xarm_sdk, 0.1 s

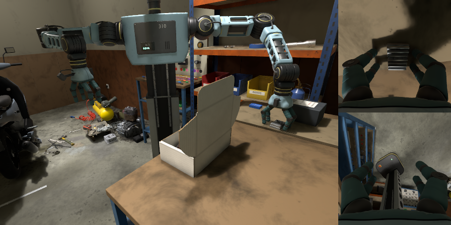R 329 -294 1031, 0 0 -100, -50 -86 0, 87, tips 19 -52 131, 19 52 132, -19 51 131, -19 -51 131. L 339 517 878, 0 0 -100, 80 60 0, 70, tips 18 43 131, 19 -43 131, -19 -43 131, -19 44 131. Base. Camera 1058 67 1257, -92 -2 -39, 0 100 -6
right.set_servo_cartesian([329.0, -293.7, 1030.6, -179.8, 0.2, -30.2])
right.set_gripper_position(662)
right.move_thumb(18.7, -51.5, 131.0)
right.move_index(18.6, 51.7, 131.6)
right.move_middle(-18.6, 51.0, 131.4)
right.move_ring(-18.6, -51.3, 131.3)
left.set_servo_cartesian([339.1, 516.6, 877.8, -179.7, -0.1, 126.8])
left.set_gripper_position(532)
left.move_thumb(18.5, 43.0, 131.0)
left.move_index(18.6, -43.2, 131.3)
left.move_middle(-18.6, -42.8, 131.2)
left.move_ring(-18.6, 43.5, 131.4)
base.move(0.0, 0.0, 0.0)

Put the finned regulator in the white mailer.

right.set_servo_cartesian([328.8, -293.8, 1030.6, -179.7, 0.2, -30.2])
right.move_thumb(18.7, -51.2, 131.0)
right.move_index(18.6, 52.0, 131.5)
right.move_middle(-18.6, 51.4, 131.4)
right.move_ring(-18.6, -51.6, 131.3)
left.set_servo_cartesian([339.1, 516.5, 877.8, -179.8, -0.1, 126.7])
left.set_gripper_position(500)
left.move_thumb(18.5, 37.1, 131.0)
left.move_index(18.6, -37.8, 131.3)
left.move_middle(-18.6, -37.0, 131.2)
left.move_ring(-18.6, 38.0, 131.4)
base.move(0.0, 0.1, 0.0)
